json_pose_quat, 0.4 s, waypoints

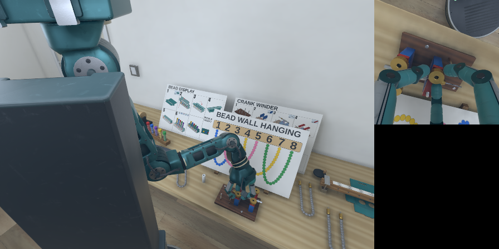R 117 -394 81, 0 0 -100, 69 72 0, 28, tips 0 -21 152, 19 11 152, -20 11 152. Base. Camera -343 -175 738, 83 -4 -56, -7 -100 -3
{"arm": {"position": [0.117, -0.394, 0.081], "rotation": [0.001, -0.374, -0.927, -0.002], "gripper": 0.028, "thumb": [0.000, -0.021, 0.152], "index": [0.019, 0.011, 0.152], "middle": [-0.020, 0.011, 0.152]}, "base": [0.000, 0.000, 0.000]}

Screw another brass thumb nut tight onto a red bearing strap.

{"arm": {"position": [0.116, -0.394, 0.081], "rotation": [0.001, -0.043, -0.999, 0.004], "gripper": 0.020, "thumb": [0.000, -0.022, 0.152], "index": [0.014, 0.008, 0.152], "middle": [-0.014, 0.007, 0.153]}}
